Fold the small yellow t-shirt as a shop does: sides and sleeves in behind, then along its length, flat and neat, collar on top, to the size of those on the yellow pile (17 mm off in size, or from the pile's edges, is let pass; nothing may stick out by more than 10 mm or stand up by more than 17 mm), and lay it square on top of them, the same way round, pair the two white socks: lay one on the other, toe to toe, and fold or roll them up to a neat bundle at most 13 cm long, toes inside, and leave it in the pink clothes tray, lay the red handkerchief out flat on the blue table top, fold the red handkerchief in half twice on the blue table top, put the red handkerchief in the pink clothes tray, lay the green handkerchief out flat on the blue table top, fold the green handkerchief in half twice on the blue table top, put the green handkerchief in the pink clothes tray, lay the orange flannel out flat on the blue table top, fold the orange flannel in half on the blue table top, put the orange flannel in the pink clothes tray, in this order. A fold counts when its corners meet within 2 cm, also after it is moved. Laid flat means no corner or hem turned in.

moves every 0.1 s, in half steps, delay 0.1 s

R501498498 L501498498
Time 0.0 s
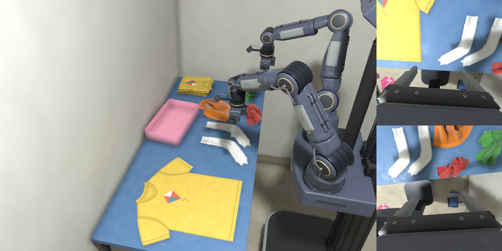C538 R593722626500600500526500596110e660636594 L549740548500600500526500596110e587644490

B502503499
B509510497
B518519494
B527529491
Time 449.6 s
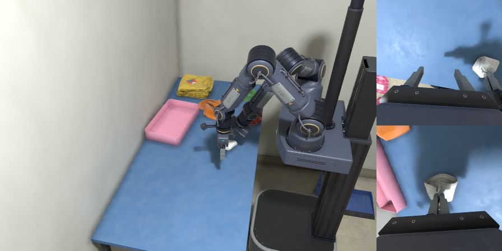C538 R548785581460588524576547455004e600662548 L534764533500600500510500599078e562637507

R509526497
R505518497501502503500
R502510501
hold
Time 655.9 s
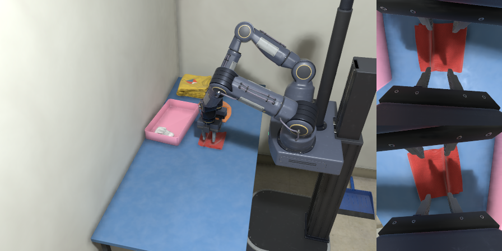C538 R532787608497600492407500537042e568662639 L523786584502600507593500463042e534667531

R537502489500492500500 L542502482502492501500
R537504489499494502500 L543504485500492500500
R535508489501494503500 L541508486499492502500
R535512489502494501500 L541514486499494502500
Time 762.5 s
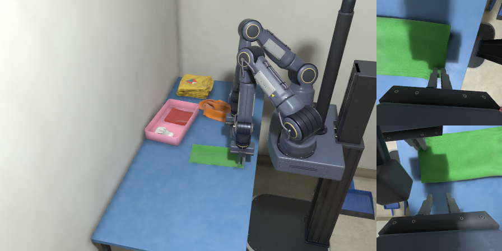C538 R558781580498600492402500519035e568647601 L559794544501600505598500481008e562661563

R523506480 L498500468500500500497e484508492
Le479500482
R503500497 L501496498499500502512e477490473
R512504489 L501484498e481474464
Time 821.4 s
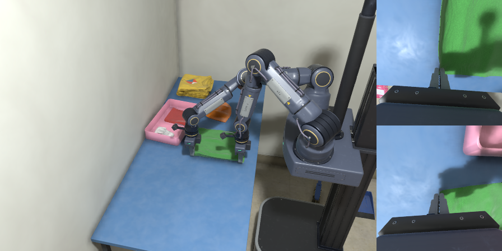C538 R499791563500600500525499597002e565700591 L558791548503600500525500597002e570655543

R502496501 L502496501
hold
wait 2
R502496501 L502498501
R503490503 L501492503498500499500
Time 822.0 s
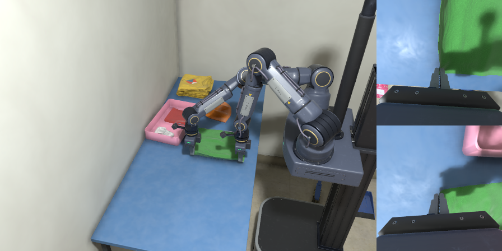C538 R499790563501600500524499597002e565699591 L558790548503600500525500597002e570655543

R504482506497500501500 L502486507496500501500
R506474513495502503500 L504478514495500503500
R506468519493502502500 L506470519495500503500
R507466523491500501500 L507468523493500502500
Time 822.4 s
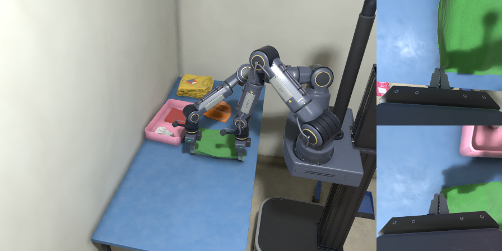C538 R500787565499600498525502597002e565694596 L559787550502600497524502597002e577652547

R508464526491500503500 L508468526491500501500
R509466528491500503500 L509470528491500501500
R511470531493500502500 L508472532493500502500
R510476533493500502500 L509476535493500502500
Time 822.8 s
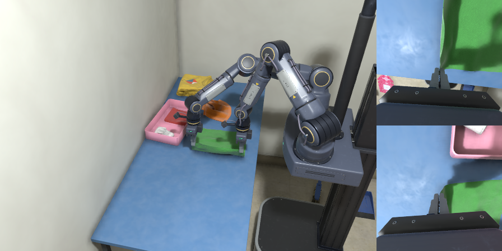C538 R501780571498600491525509597002e567686606 L560780556501600491524508597002e588649552

R511478537493500502500 L509478537491500501500
R511482542491500501500 L512482540491500501500
R512484540491500501500 L512486540492500504500
R512486540493500502500 L510488539492502504500
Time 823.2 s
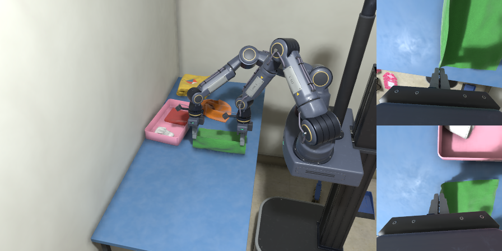C538 R503776579496599486525515596002e571682616 L562776565500599485524514596002e598650558

R514488541493500502500 L511490542493502502500
R511492542493500502500e518500546 L511492542493500502500
R511496542493500502500e518506546 L509496541493500502500
R511498542493500502500 L510498539493500502500
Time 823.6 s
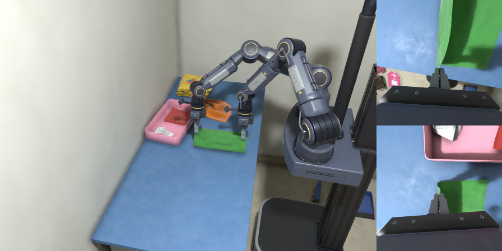C538 R505774588495598480524520595002e575681626 L564774574498598479524520595002e605654563

R512502540493500502500 L512500540493500502500
R512502540493500502500 L511504542493500502500
R511504542493500502500 L511506542493500502500
R512508540493500502500 L510508539493500502500
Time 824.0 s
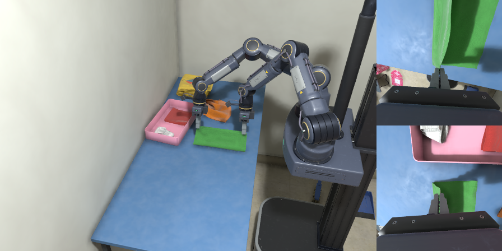C538 R508774597493597475524526594002e579682634 L566775583497597474524526594002e609660567

R513512538493500502500 L511510537493500502500
R511514535491500501500 L511516537493500502500
R511518537491500501500 L511520537493500502500
R509522535493500502500 L509522535493500502500
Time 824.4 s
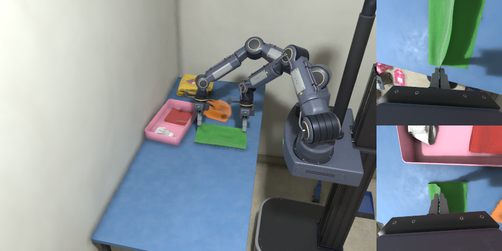C538 R510777606492595469524532592002e583686641 L568778592495595468524532592002e612669572

R509524530492500504500 L509524530493500502500
R508526526492500504500 L508526526493500502500
R507526523493500502500 L508526522493500502500
R505520516494500500500 L505522516
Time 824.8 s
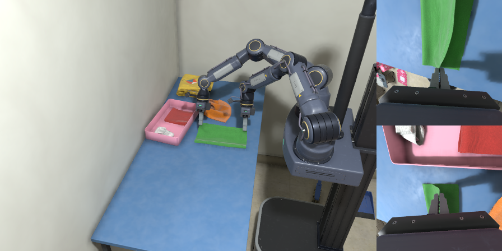C538 R511783612490593464523537590002e585691645 L570783598494593463523537590002e612679575

R505514510496500501500 L503516509497500501500
R503508503 L503508503
hold
hold
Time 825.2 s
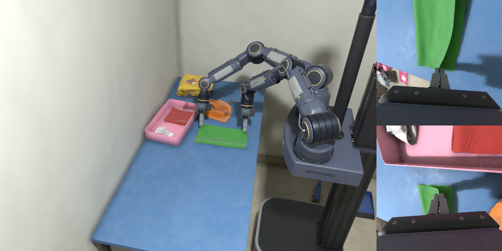C538 R512786615490592461523540589002e586694647 L570787600494592461523539589002e612682576

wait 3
R501496496
L499498497
hold
hold
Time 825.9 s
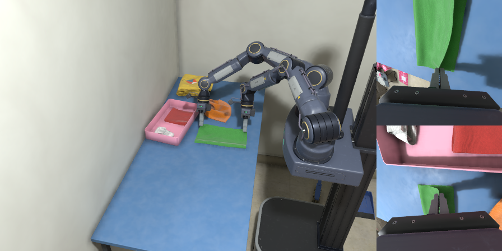C538 R512786614490592462523540589002e586694646 L570786600494592461523539589002e611682576

hold
R501502498 L503500499498500499500
R501506498497500501500 L502504501497500501500
R500510500 L501510504497498501500
R499512502497498501500 L501514504497498501500
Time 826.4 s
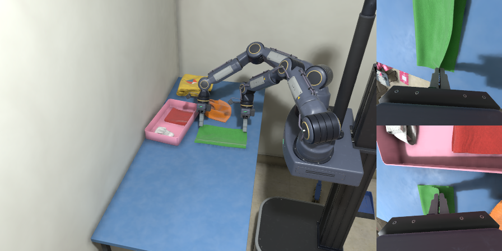C538 R512787615490591460522541588002e586695647 L570788601493591460522541589002e611684576

R500516500496498501500 L501516504496498501500
R502518501496498501500 L503518505496498501500
R503520503497498501500 L503522503497498501500
R503520503499500502514 L503522503499500502514
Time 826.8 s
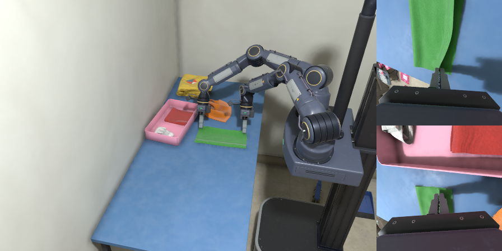C538 R512790615490590458521543588002e586700647 L570791602494590457521543588002e610690577

R504514506502500501500 L504514508502500501500
R506504513504500499524 L506504513505500497524
R507498517511500498500e497494497 L507498517514500496500e500490500
R507496517521500494521e491482489 L505496516520500496526e505474497
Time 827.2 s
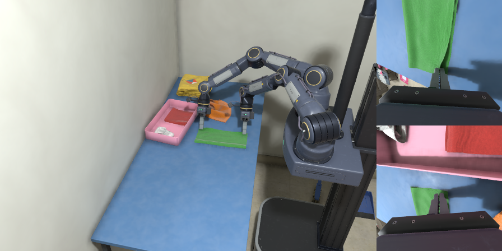C538 R512793618490591460521541589014e586700647 L571794605494591459521541589008e610691577

R506494513527500494500 L506494515525500496500
R503492509527500494500 L505494510528500493500
R503486509527500494500 L503486509527500494500
R504480508525500494500 L504480508525500496500
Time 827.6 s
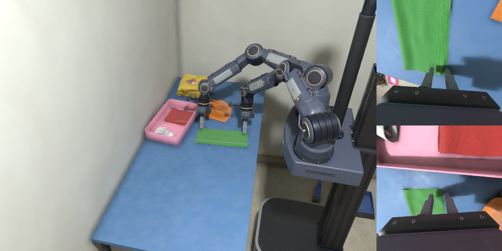C538 R513792621494597477522523595028e582693642 L572793608498597477522523595028e609682576

R504476506521500494500 L504476506523500495500
R504476501518500496503 L502478501518500496503
R505478497514500496500 L499478497513500498500
R504478493511500498500 L497480495509500497504
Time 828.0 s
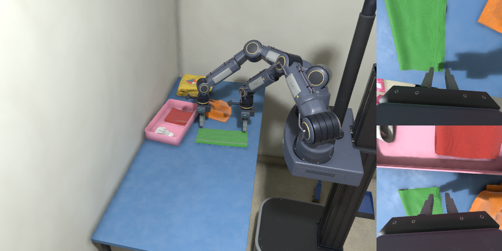C538 R514788622498600492523508597028e580686637 L572788609501600491523508597028e606672572

R508482490509500499500 L494480492509500497500
R507482485509500499500 L492484491509500499500
R506486489 L494486492507500498500
R504490489504500499500 L496492492
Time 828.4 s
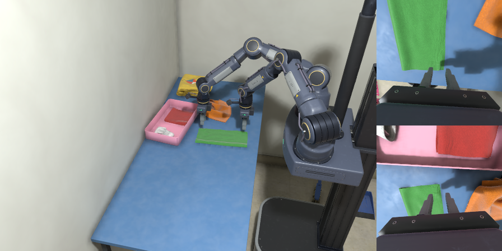C538 R515784620499600499523501597031e579681634 L570785608503600499523501597032e603667570

R502496494503500499500 L499494496
R501496496 L501498496
hold
hold
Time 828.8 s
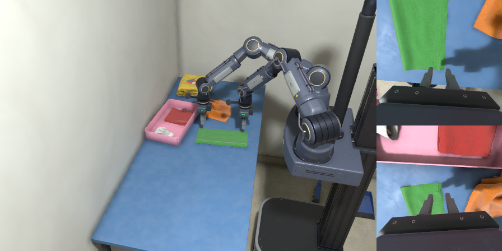C538 R515783619500600500523500597031e579681633 L570784608503600499523500597032e602666569

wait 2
R501498496 L501498496
R503498492 L503498492 B501498500
R503498486 L502498488 B502495500
R502498482 L501498484 B503492500
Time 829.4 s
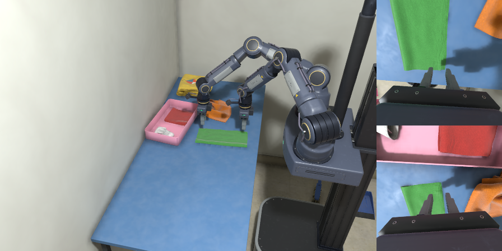C538 R515783619500600500523500597031e579680634 L570784607503600499523500597032e602666570

R503500478 L501498479 B503490500
R503498473 L503498473 B504488500
R503498472 L503498472 B504487500
R502498469 L502500469 B505486500
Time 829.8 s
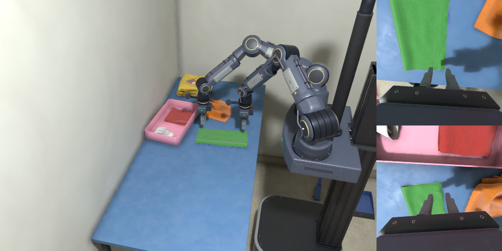C538 R515783619500600500523500597031e577680637 L570784608503600499523500597032e601663573

R502500469 L503500467 B505486500
R502498469 L503498467 B505486500
R504498470 L502498469 B504486500
R504496470 L503498472 B504487500
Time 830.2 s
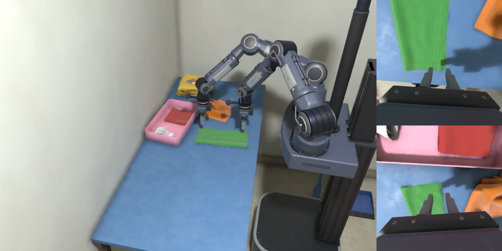C538 R515784619500600500523500597031e576679640 L570784608503600499523500597032e599660578

R502498475 L504498476 B504489500
R503498480 L503498480 B503491500
R502498482 L501498484 B502493500
R504498489 L501498490 B502495500
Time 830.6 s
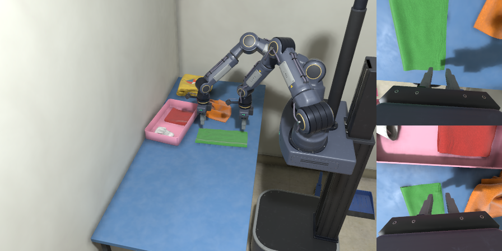C538 R515783619500600500523500597031e575678642 L570784608503600499523500597032e598658581

hold
R501500498
hold
hold
